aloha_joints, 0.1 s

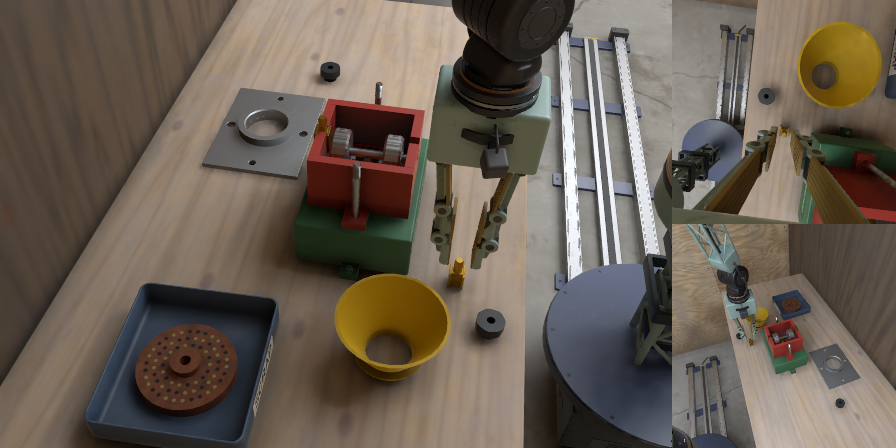R joints -39 38 127 1 15 129, 495 384 896, 0 0 -100, 100 -1 0, 28. Torso joints 164. Camera 543 1009 1555, 13 -69 -72, -98 -19 1
[-0.689, 0.665, 2.209, 0.010, 0.269, 2.257, 0.16, 0.164]

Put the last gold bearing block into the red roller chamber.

[-0.689, 0.690, 2.214, 0.012, 0.236, 2.256, 0.16, 0.164]
